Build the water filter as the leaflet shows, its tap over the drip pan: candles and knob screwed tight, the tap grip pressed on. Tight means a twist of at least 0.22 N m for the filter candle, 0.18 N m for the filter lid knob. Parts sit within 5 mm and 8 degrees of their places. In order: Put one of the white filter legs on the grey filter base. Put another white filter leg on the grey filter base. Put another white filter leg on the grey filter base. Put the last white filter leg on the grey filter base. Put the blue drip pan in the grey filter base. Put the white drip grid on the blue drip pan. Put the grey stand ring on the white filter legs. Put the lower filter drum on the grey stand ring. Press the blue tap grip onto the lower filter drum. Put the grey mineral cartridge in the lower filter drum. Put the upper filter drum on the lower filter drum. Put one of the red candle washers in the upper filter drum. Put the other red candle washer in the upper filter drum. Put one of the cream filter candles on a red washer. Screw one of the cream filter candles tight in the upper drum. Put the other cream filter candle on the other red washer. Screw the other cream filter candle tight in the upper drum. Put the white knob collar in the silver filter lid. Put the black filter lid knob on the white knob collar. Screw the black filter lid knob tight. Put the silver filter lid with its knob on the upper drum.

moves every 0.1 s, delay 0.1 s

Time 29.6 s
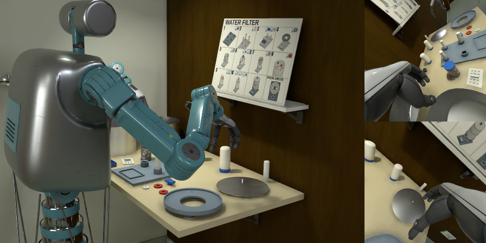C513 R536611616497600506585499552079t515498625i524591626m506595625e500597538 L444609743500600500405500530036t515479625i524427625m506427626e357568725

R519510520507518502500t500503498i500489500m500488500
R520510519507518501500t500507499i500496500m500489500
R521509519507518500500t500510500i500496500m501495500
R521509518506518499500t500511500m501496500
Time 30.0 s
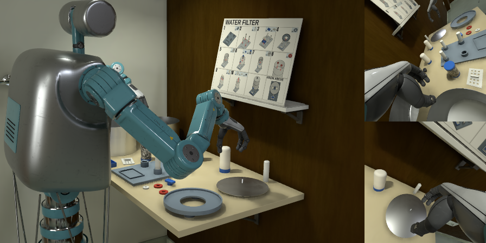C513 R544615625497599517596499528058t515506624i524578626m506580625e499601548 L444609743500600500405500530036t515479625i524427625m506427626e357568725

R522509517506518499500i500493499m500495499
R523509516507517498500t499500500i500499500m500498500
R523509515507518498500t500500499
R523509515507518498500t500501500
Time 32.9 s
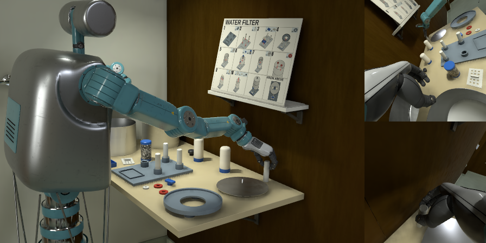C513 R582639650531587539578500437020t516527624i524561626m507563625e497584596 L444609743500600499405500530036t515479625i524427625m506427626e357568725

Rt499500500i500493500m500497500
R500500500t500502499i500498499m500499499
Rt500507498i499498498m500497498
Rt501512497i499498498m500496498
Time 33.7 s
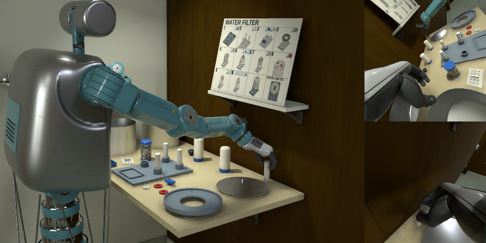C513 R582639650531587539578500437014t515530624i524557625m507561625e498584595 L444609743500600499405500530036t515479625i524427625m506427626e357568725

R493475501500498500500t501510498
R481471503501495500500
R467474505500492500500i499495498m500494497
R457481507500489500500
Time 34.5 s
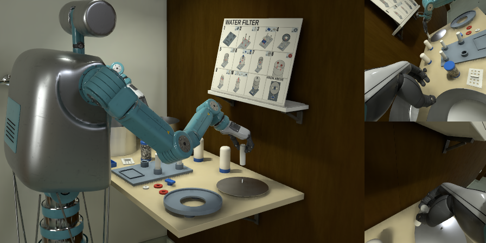C513 R556622654522586545590500456014t516530624i524556625m506561625e492601580 L444609743500600499405500530036t515479625i524427625m506427626e357568725

R449490509499487500500e499506486
R449490510500486501500e497506491
R448490511500487501500e493507497
R449489513500487501500
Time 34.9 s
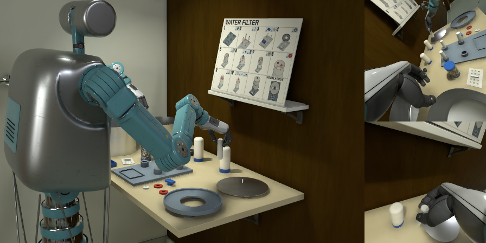C513 R534618657514586549597499474014t516530624i524556625m506561626e491605574 L444609743500600499405500530036t515479625i524427625m506427626e357568725

R450488516500487501500
R451488518500488500500
R453488519499488500500
R453489521499488500500e492498518
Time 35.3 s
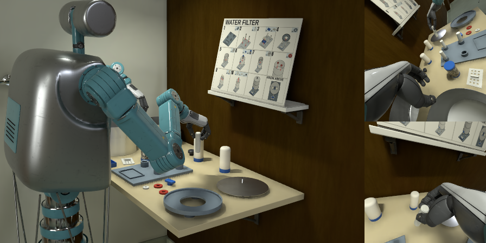C513 R512613664505586550600499492014t516530624i524556625m506561626e486608577 L444609743500600499405500530036t515479625i524427625m506427626e357568725

R453491522500488501500e491497518
R453497521500488501500e488500516
R452503520500487500500e488501513
R452511518500487500500e495499508
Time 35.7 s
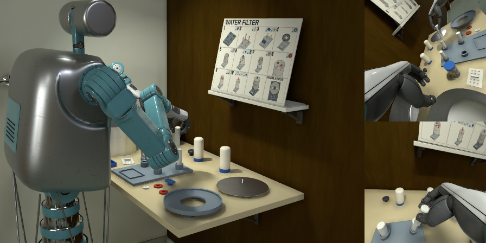C513 R491611673496587549600500510014t516530624i524556625m506561626e482607585 L444609743500600500405500530036t515479625i524427625m506427626e357568725

R454516516500487501500e502496506
R456522514500487501500e502497503
R459524512500488500500e501498503
R464522510500490500500e504495504
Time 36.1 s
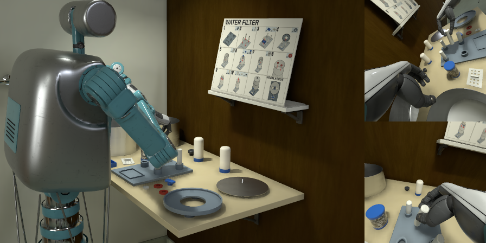C513 R472618680487587548596499528014t516530624i524556625m506561626e481606588 L444609743500600499405500530036t515479625i524427625m506427626e357568725

R471519508500491501500e508491506
R479514506500493501500e509489506
R486510504500496501500e508490505
R493504502e505494503
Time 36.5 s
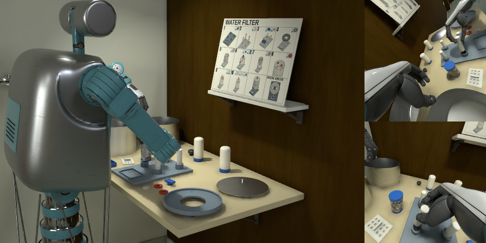C513 R460626683481587546592500539014t516530624i524556625m506561626e483603590 L444608743500600500405500530036t515479625i524427625m506427626e357568725

R498501500500499500500
hold
hold
hold
R500507500e503498501
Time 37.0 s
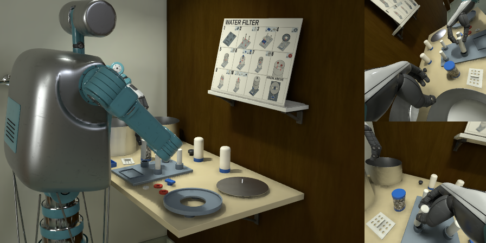C513 R459626683480587545592500540014t516530624i524556625m506561626e484602591 L444609743500600499405500530036t515479625i524427625m506427626e357568725

R500514500499500499500e502498501
R500516500
R499514500t500510497i499496499
R499516499
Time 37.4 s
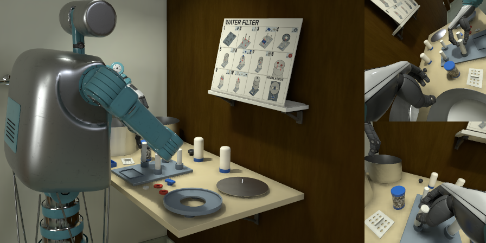C513 R459630683481587545592499540013t516530624i524556625m506561625e485601591 L444608743500600500405500530036t515479625i524427625m506427626e357568725

R500514500i500499500m500493497
R500508500t500504499i500499500m500497499
Rt500502500i500498499m500499500
Rt499494503i501501501m500502502
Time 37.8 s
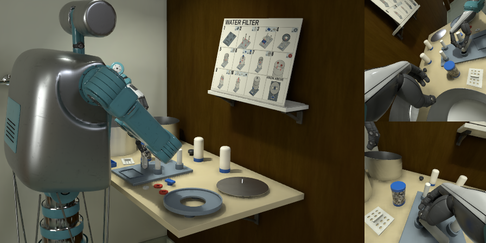C513 R459635683481587545592499540000t516539622i523553624m506555623e484603590 L444609743500600499405500530036t515479625i524427625m506427626e357568725

Rt499497503i501498501m500498502
Rt499499502
Rt500504500m500496500
Rt500502500i499502500m500501500
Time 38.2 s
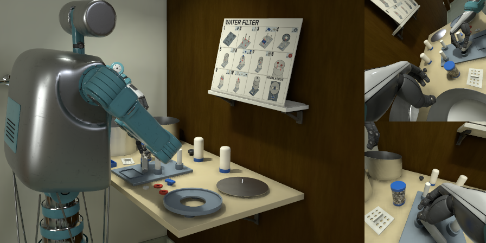C513 R459635683481587545592499540002t515536625i524551625m506555625e484603590 L444609743500600499405500530036t515479625i524427625m506427626e357568725

R500490500t500495500i501514501m500508500
R500476500500499499500t500488500i500513500m500514500e508488508
R499472501498495498500t500484500i500520500m500517500e514481510
R497477502496489497500t500487500i499513500m500513500e515481508
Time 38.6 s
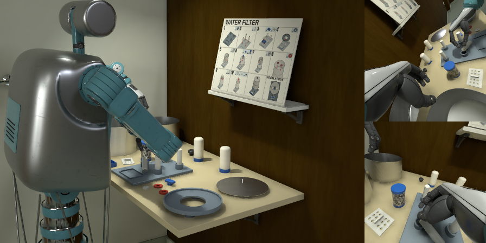C513 R459631683481587545591499540012t515533624i524560626m506560625e485601591 L444609743500600499405500530036t515479625i524427625m506427626e357568725

R495486502495484497500e513485504
R495493502495482497500i500503500e512487502
R495497501495482497500
R496497501495482496500
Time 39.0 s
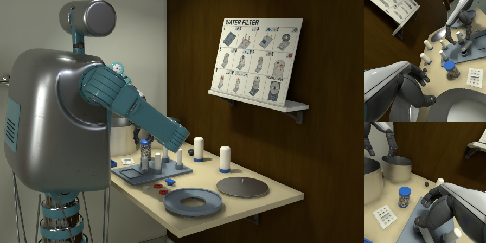C513 R457624683477591535581498558037t515521624i524573626m506573625e491594593 L444609743500600499405500530036t515479625i524427625m506427626e357568725

R495497502495482496500
R495497502494482497500
R495498502495482497500
R496498501496482496500
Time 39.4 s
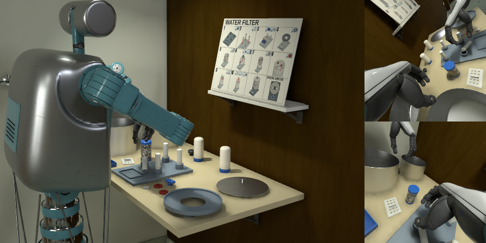C513 R454623683475595521563499578038t515520624i524573626m506573625e494589595 L444609743500600500405500530036t515479625i524427625m506427626e357568725

R496499500497482495500e508485503
R497500500498482495500
R498501499498482494500
R499501498499482494500
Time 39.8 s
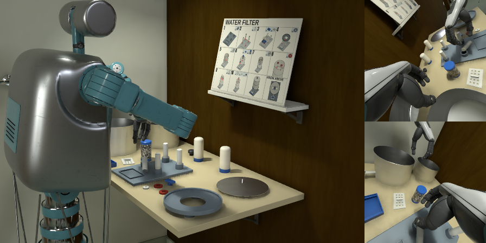C513 R453623683478597510540500592038t515520624i524573626m506573625e497583596 L444608743500600500405500530036t515479625i524427625m506427626e357568725

R500502498501482494500
R501503497502483494500
R502503496503483493500
R501503496503482493500
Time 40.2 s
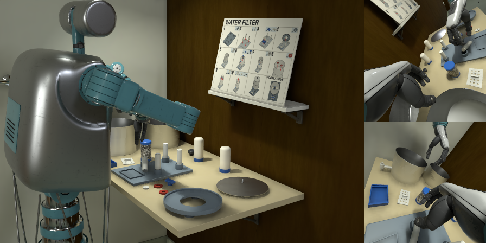C513 R453624682485599505514497599038t515520624i524573626m506573625e500580595 L444609743500600499405500530036t515479625i524427625m506427626e357568725

R502503496503482494500
R502504496503483494500
R502504496503483493500e507489497
R502504496503483493500
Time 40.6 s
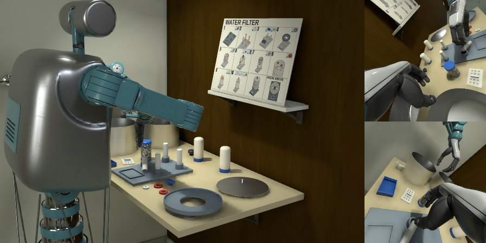C513 R454625680494600507487492599038t515520624i524573626m506573625e503577593 L444609743500600499405500530036t515479625i524427625m506427626e357568725

R502504496503483494500
R502504495503482494500
R502504495503482493500
R502504496503483493500
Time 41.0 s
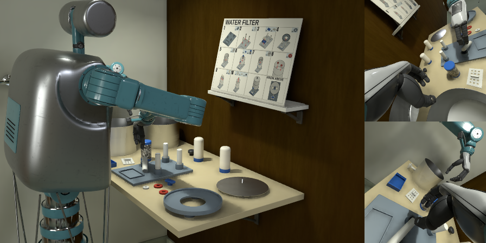C513 R455627678501599512461490592038t515520624i524573626m506573625e505573592 L444609743500600499405500530036t515479625i524427625m506427626e357568725

R502504496503483493500
R502503496503482493500
R501504495503482494500
R502504495503483494500e503488501
